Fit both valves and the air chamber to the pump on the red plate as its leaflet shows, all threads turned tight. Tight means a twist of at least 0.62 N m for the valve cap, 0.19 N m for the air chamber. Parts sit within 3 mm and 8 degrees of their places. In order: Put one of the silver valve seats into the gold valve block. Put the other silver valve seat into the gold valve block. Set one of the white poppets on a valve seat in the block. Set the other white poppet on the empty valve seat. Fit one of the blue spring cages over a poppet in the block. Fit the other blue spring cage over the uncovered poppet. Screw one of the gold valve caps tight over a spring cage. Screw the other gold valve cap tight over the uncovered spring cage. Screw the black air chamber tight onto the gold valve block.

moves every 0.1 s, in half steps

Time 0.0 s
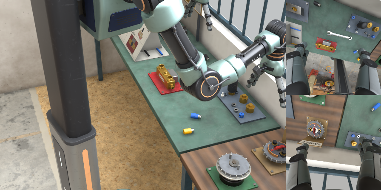C536 R614706533500600500446500584126t500425646i512574647m488574647e548665492 L564686638500600500554500416126t500575645i512426647m488426647e498655600

R498498499 L498498499
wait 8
R496498500500502500500t500501500i500499500m500499500 L494500500
R490500498500510500500t500509500i500491500m500491500 L486512503501498498500
R484504498500520500500t500512500i500488500m500488500 L474524505
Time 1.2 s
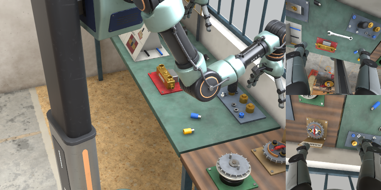C536 R613706533500600500448500586126t500428646i512571647m488571647e547666491 L563687638500600500555500416126t500575645i512426647m488426647e497656600

R477510497500532500500t500511500i500489500m500489500 L461538506501496496500
R473512498501540498500t500508499i500490499m500490499 L450548506504496495500
R467514497500548500500t500507500i500489500m500489500 L438554505504496495500
R463516496500556500500t500506500i500489500m500489500 L429558506506496496500
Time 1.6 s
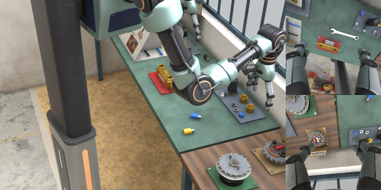C536 R607709532500600500481500598096t500441646i512554647m488554647e542668490 L550699640504600503558501418126t500575645i512426647m488426647e486663597

R461518495500558500500t500506500i500489500m500489500 L425556505507496494500
R462518493500558500500t500507500i500496500m500496500 L425548500507498494500
R464520494500560500500t500508500i500496500m500496500 L422542497509498495500
R463518496500558500500t500503500i500499500m500499500 L422538495508498497500
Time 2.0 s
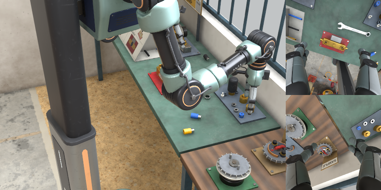C536 R599714531500600500526500597081t500449646i512547647m488547647e535670488 L534710639508599509559503419126t500575645i512426647m488426647e468671592

R463518496500558500500t500509500i500489499m500489499 L422532490508500497500
R464518494500560500500t500500499i500498500m500498500 L423526489509502495500
R462520493500560500500t500503500i500497500m500497500 L423518487509504495500
R461520495500558500500i500504500m500504500 L423512482508504497500
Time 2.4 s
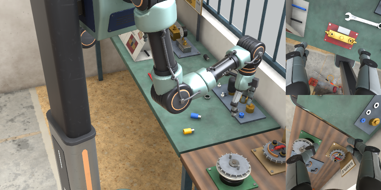C536 R591719530500600500565500576073t500452646i512543647m488543647e527672486 L518715637511598515558506419126t500575645i512426647m488426647e448673587

R463518496500558500500 L426506479506504496500
R465518495500558500500 L432502477506506496500
R465518495500552500500 L440498478506506496500
R472514495500544500500 L450494480504504495500
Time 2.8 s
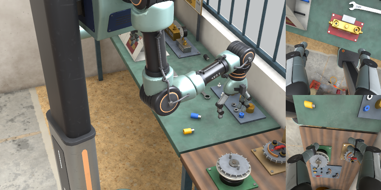C536 R584723529500600500590500544075t500453646i512545646m488545646e519673485 L504715632515597519555508417126t500575645i512426647m488426647e429671581

R477510497500534500500 L462492483503504497500
R484508498500526500500 L471492486503504499500
R492502499500514500500 L486496492
R496500499
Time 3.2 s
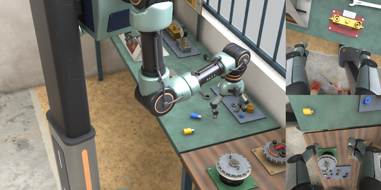C536 R581724529500600500596500528075t500453646i512545646m488545646e515673485 L499715630517597520553508416126t500575645i512426647m488426647e421668579

hold
hold
hold
hold
L496496499
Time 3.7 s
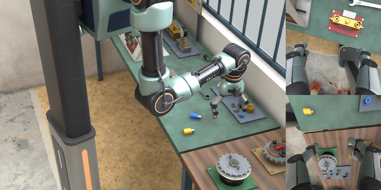C536 R581724529500600500596500528075t500453646i512545646m488545646e515673485 L499715630516597520553508416126t500575645i512426647m488426647e421668579

R497496497
L497498497
hold
hold
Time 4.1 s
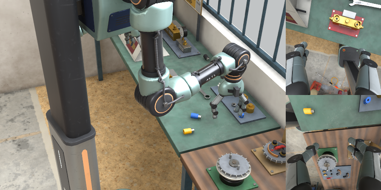C536 R581724528500600500596500529075t500453646i512545646m488545646e515673485 L499714630516597520553508416126t500575645i512426647m488426647e421668579

L498498499
B500501503
B501503511
B503507522
B505510533
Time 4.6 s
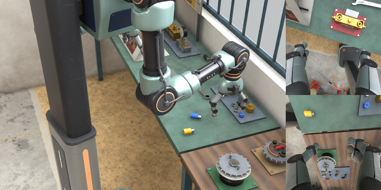C536 R581724531500600500595500531075t500453646i512545646m488545646e516673488 L496714631516597520555508417126t500575645i512426647m488426647e419668579

B506513544
B507516553
B508519562
B509522569
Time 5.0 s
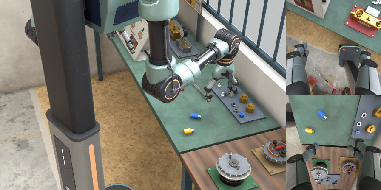C536 R577724559500600500589500546075t500453646i512545646m488545646e520673504 L477714643512597523568508427126t500575645i512426647m488426647e410668578

B509522572
B509523575
B509524576
B509524575
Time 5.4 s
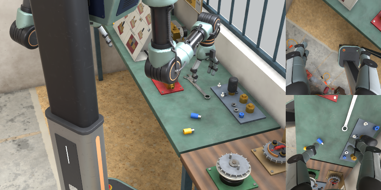C536 R564724594500600500576500565075t500453646i512545646m488545646e522673527 L448714653507597525583508445126t500575645i512426647m488426647e397668575

B509522574
B509521570
B508519564
B507517556
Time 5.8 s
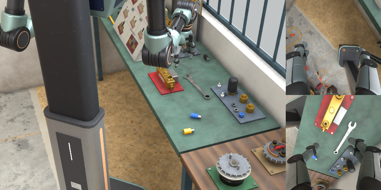C536 R548724621500600500562500578075t500453646i512545646m488545646e518673549 L422714657502597526592508461126t500575645i512426647m488426647e387668569

B506515548
B505511537
B504508527
B502505516
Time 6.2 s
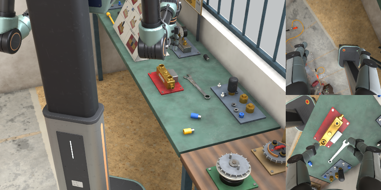C536 R533724637500600500551500586075t500453646i512545646m488545646e514673561 L404714656499597526596508474126t500575645i512426647m488426647e381668565

hold
hold
hold
hold
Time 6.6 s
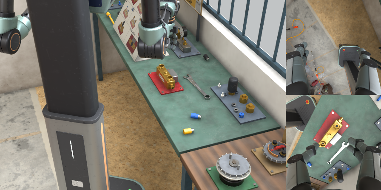C536 R531724639500600500549500587075t500453646i512545646m488545646e514673562 L402714655498597526597508476126t500575645i512426647m488426647e381668565

hold
hold
E494499
E473497
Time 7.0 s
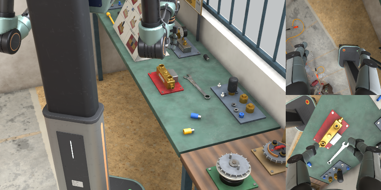C536 R531724639500600500549500587075t500453646i512545646m488545646e514673562 L402714655498597526597508476126t500575645i512426647m488426647e381668565

E443493
E416490
E405488
E416490
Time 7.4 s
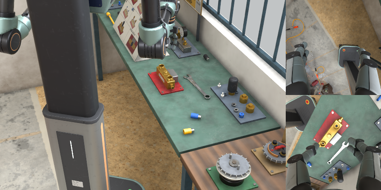C536 R531724639500600500549500587075t500453646i512545646m488545646e514673562 L402714655498597526597508476126t500575645i512426647m488426647e381668565

E445493
hold
hold
hold
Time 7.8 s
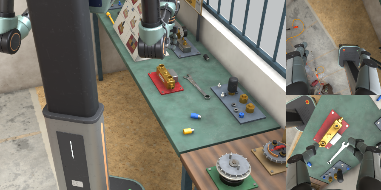C536 R531724639500600500549500587075t500453646i512545646m488545646e514673562 L402714655498597526597508476126t500575645i512426647m488426647e381668565

hold
hold
hold
R511498488500478500500t500503497i500495496m500495496
R524498478500458500500t500509491i500488485m500488485
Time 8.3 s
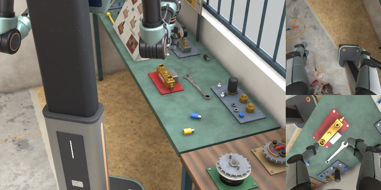C536 R533724637500600500540500592070t500455644i512542644m488542644e515673561 L402714655498597526597508476126t500575645i512426647m488426647e381668565

R537498468500450500500t500512486i500487485m500487485
R551498459500450500500t500512487i500489489m500489489
R566500447500452500500t500509492i500490496m500490496
R577500438500450500500t500505496i500490499m500490499
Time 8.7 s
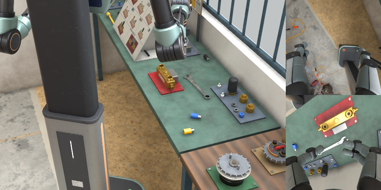C536 R545724628501600500503500600040t500470631i512527631m488527631e530670552 L402714655498597526597508476126t500575645i512426647m488426647e381668565

R580498435502450501500t500503498i500494499m500494499
R581498436502450501500t500504499i500494499m500494499
R578498436500450500500t500506500i500496500m500496500
R580498435500450500500t500506500
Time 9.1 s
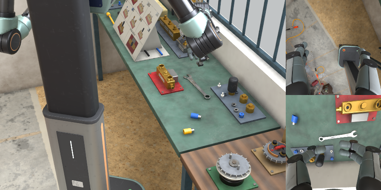C536 R563724614500600500465500594028t500475629i512520631m488520631e555655537 L402714655498597526597508476126t500575645i512426647m488426647e381668565

R578498436500450500500
R581498436500450500500t500503500i500499500m500499500
R582498435500450500500t500500499i500498499m500498499
R578498436500452500500t500505497i500494497m500494497
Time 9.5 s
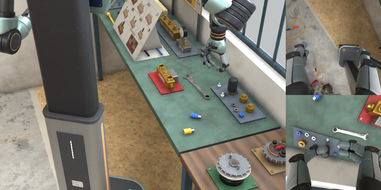C536 R579724602500600500437500577024t500478629i512519631m488519631e576628532 L402714655498597526597508476126t500575645i512426647m488426647e381668565

R578504436500450500500t500501499i500499499m500499499
R575514444500452500500t500506498i500496498m500496498
R564532456500454500500t500500502i500503501m500503501
R548548463500458500500i500503502m500503502
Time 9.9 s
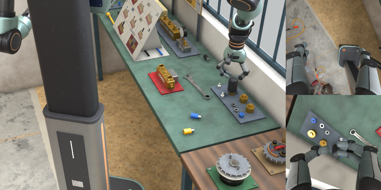C536 R597730589500600500411500546017t500482628i512516629m488516629e583614535 L402714655498597526597508476126t500575645i512426647m488426647e381668565

R531562469500458500500t500498502
R519570479500454497500
R507568490500454497500
R500556497501458498500
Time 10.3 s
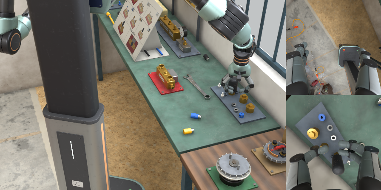C536 R601743585500600500402500519021t500480629i512519631m488519631e571635531 L402714655498597526597508476126t500575645i512426647m488426647e381668565

R497536500500470500500
R499516502498486499500
R497502500
hold
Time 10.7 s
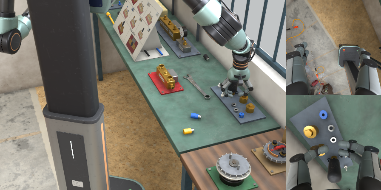C536 R601748586500600500400500505021t500480629i512519631m488519631e568641532 L402714655498597526597508476126t500575645i512426647m488426647e381668565

hold
hold
hold
hold
hold
R497498500
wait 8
